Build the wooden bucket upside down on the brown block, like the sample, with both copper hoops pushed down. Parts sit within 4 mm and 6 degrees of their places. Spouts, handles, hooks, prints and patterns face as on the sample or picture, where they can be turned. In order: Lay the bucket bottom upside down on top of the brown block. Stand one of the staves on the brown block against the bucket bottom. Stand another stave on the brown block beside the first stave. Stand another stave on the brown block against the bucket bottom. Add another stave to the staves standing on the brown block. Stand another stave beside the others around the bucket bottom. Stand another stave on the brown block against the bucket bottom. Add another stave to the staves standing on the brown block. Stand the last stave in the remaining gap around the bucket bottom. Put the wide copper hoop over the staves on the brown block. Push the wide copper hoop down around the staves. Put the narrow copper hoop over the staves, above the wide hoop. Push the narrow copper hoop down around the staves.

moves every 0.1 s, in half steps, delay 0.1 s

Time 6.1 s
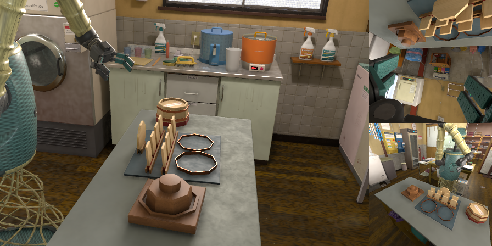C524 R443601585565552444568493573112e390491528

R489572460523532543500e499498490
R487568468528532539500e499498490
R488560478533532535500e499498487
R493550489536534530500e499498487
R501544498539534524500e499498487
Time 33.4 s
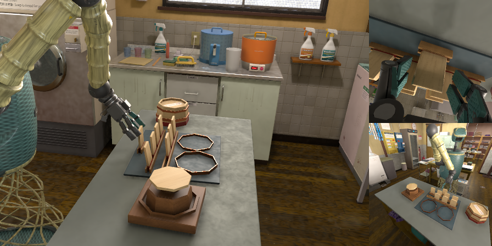C524 R460659580566575491511502599077e430517517

R487474501
R480458502502504501500e467472481
R482456503501512506500e467474481
R487470501503524511500e480484490
R494484501505532515460e494494494
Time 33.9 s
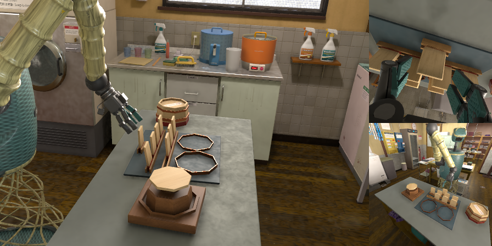C524 R457651580564576489515501599077e424511514

R500490500505534515460e503502492
R501490498506534513460e507506488
R498490499508532514463e508508484
R500492500509532513500e509508482
R503492499509534513500e512512481
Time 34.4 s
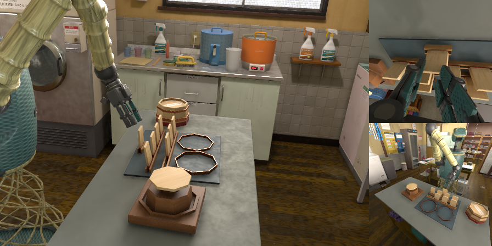C524 R456647580547585476545500589024e425512511

R504492500509534513500e511512479
R504492500511534512500e510512476
R506492499512534510500e512512474
R506492499511532509500e512510474
R507494500512532507500
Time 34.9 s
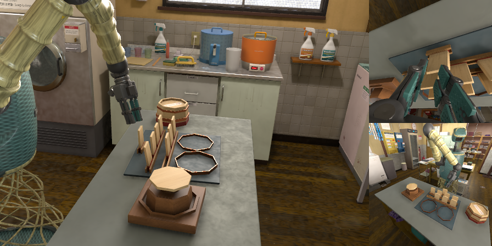C524 R457645580527592473574498568024e428515503

R507496500514534509500
R507496500515534507500
R507496500515532507500
R507494500516532505500e505512465
R507496500514534504500
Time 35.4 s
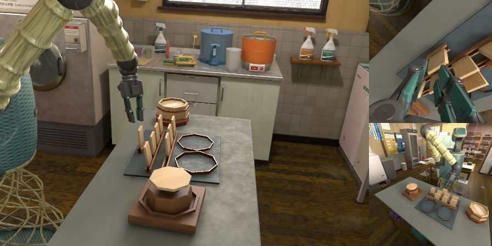C524 R459644580514597478590497544024e430517498

R510496499515534502500
R509496501515532502500
R507496500516532501500
R510496499516534501500e497506467
R509500501514532500500e498508473
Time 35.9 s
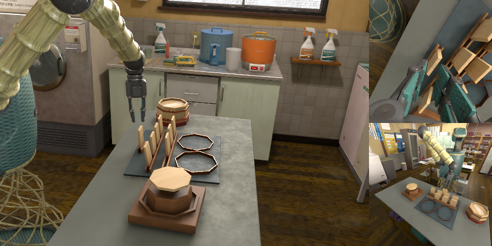C524 R461643580506599490599495512024e429519490

R507508500514528500500e496504481
R504512500510522499500e497500489
R502512501506512499500
R500512500
hold
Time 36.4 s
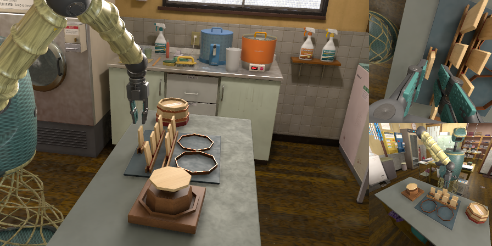C524 R463645580505600499599495488024e429520486

hold
hold
R499518502499500497500
R497536501
R497534501499502497500
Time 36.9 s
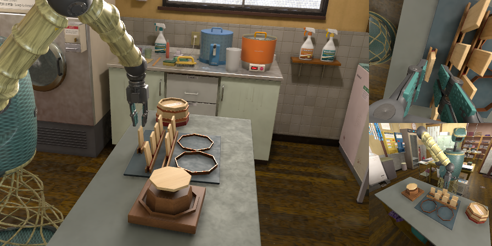C524 R463649579506600499599494489024e429520487

R500524500
hold
R500502500
hold
R499500502500498500476
hold
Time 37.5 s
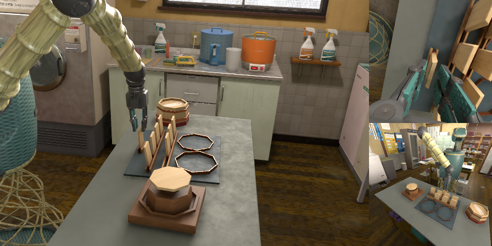C524 R463653579507600499599493488024e431520490

hold
hold
hold
hold
R498494499
R498486499e497500489
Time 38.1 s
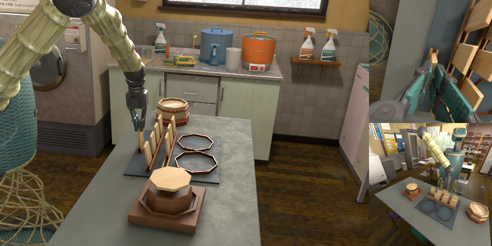C524 R463653580507600499599493488008e431520490

R499470502e492496483
R500450500e479488477
R501430498501494494500e466480464
R500412496506484487500
R505412489506478483500
